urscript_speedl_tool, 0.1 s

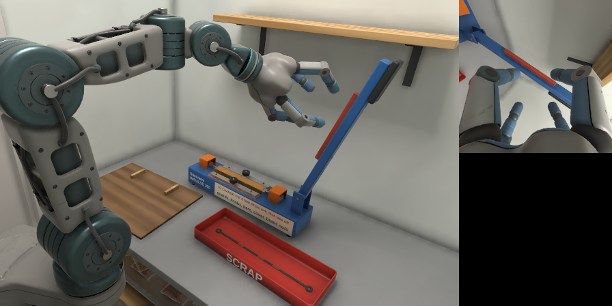R 188 189 647, 85 45 28, 52 -77 -36, 84, tips 0 -52 157, 51 0 157, 0 51 157, -51 0 157. Base. Camera 587, 3 44 90, 100 -6 0

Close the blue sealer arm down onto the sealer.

speedl(in_tool([0.029, 0.149, 0.060, -0.51, 0.42, 0.75]), a=5)
rq_move(122)
set_thumb([0.000, 0.000, 0.000])
set_index([0.000, 0.000, 0.000])
set_middle([0.000, 0.000, 0.000])
set_ring([0.000, 0.000, 0.000])
set_base([0.000, 0.000, 0.00])
